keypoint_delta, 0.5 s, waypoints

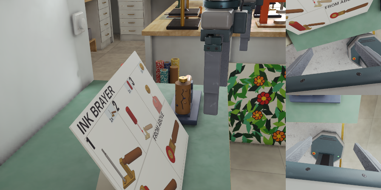R 339 259 1007, 0 100 0, 36 0 93, 128. L 135 239 541, 0 100 0, 36 0 93, 128. Base. Camera 481, -2 40 92, 100 4 0

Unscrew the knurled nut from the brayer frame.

R501499500499501499499501499 L501500500499499500499499500 B566489609
